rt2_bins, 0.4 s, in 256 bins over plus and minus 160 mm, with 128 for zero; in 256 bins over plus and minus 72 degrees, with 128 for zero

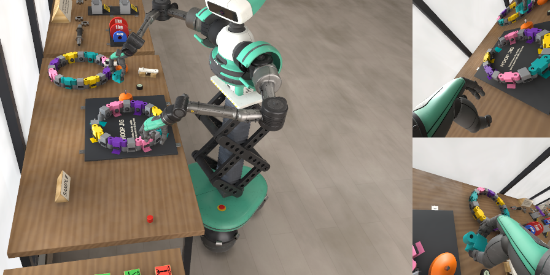R 486 -311 141, -1 0 -100, 54 -84 -1, 31, tips 15 23 124, 24 69 126, 6 69 125, -10 43 56, -22 42 51. L 520 247 152, 0 -1 -100, -72 70 -1, 44, tips 16 -17 124, 24 -76 125, 6 -76 125, -10 -40 66, -21 -39 59. Base. Camera 1001 1449 1187, -40 -68 -62, -89 45 8

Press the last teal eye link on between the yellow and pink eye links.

0 184 191 128 128 128 143 212 128 128 128 128 128 128 128 128 128 128 128 128 128 128 128 128 128 128 128 128 128 137 128 128 128 128 128 128 128 128 128 128 128 128 128 128 128 128 128 128
